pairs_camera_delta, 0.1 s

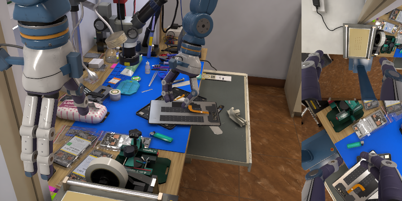R 81 -1 1007, -23 93 28, -76 -35 55, 39, tips 0 -29 145, 12 27 147, -12 28 147. L -132 50 493, 0 85 52, 22 -51 83, 126, tips 0 75 145, 12 -74 147, -12 -74 147. Camera 1413, 0 -85 -52

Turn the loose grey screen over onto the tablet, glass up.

R: position x=-2 y=+25 z=-12 rotation rx=+4.3 ry=-13.6 rz=+0.0 grip=+1 thumb thumb_x=+0 thumb_y=+0 thumb_z=+0 index index_x=+0 index_y=+0 index_z=+0 middle middle_x=+0 middle_y=+0 middle_z=+0 | L: position x=+0 y=+0 z=+0
